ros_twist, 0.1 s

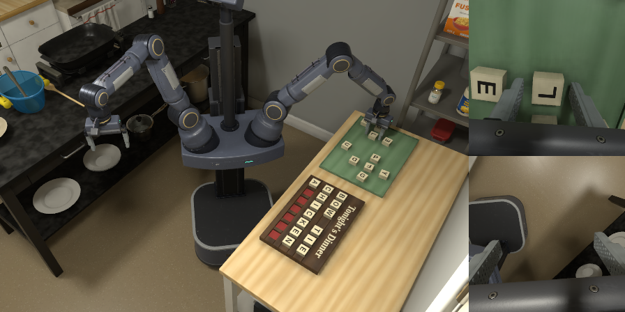R 311 -464 299, 0 0 -100, 0 -100 0, 110. L 118 646 29, 0 0 -100, -70 -71 0, 54. Base. Camera 1422 -132 1338, -69 7 -72, 12 99 -2

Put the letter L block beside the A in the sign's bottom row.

right_twist: {linear: {x: 0.000, y: 0.000, z: 0.000}, angular: {x: 0.00, y: 0.00, z: 0.00}}
right_gripper: {position: 0.110}
left_twist: {linear: {x: 0.000, y: 0.000, z: 0.000}, angular: {x: 0.00, y: 0.00, z: 0.00}}
left_gripper: {position: 0.026}
cmd_vel: {linear: {x: 0.000, y: 0.000}, angular: {z: 0.00}}
